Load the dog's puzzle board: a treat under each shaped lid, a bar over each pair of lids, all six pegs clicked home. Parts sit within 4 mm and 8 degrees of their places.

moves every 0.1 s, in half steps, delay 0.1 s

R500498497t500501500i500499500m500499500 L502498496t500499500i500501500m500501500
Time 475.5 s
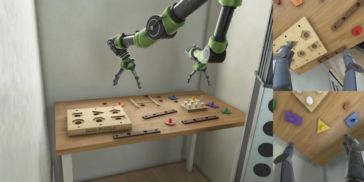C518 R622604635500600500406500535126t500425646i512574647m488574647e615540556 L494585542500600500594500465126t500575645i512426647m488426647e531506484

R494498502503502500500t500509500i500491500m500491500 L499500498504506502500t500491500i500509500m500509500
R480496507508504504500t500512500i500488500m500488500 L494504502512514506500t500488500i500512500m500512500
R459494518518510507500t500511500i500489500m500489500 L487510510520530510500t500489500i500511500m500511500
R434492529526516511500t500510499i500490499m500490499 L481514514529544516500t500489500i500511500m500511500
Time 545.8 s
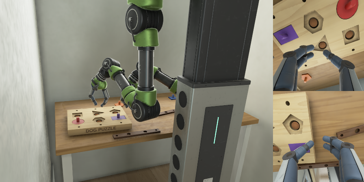C518 R501617547500600502595499530023t500479646i512519646m488519647e593589523 L456614543500600499402500520023t500521645i512480647m488480647e518592472

R614498582500528500500 L575500621502536499500
R618500577500528500500 L579500618502536499500
R621500575502526499500 L583500618502536499500
R623500571502526499500 L586500615502534499500
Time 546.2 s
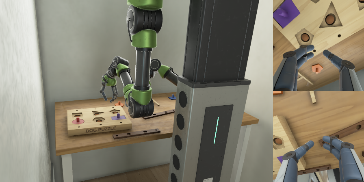C518 R519617561500600501599500514023t500479646i512519646m488519647e604592521 L468615562499600499408500540023t500521645i512480647m488480647e512593480

R625500567502528499500 L589500613502534499500
R626500561500528500500 L591500609502532499500
R628498557500528500500 L595500606502532499500
R630498553502528499500 L598500601502532499500
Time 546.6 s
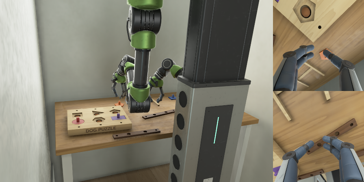C518 R540617572500600501600500499023t500479646i512519646m488519647e614593516 L482615581499600499417500556023t500521645i512480647m488480647e510592491

R632498549502528499500 L602500599502532499500
R634500545502528499500 L603500598502532499500
R634500539502528499500 L606502595502532499500
R636500535500528497500 L608502591502534499500
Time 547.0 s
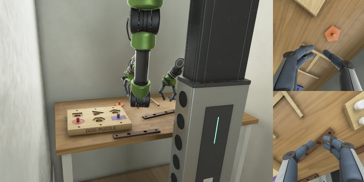C518 R561617580499600501599501483023t500479646i512519646m488519647e620593509 L498615598499600499429500570023t500521645i512480647m488480647e511590503

R636500531499528498500 L610502587502534499500
R638502527499528498500 L612502583502536499500
R637502523500528500500 L616502581502538499500
R639502519502530499500 L618504577502540499500
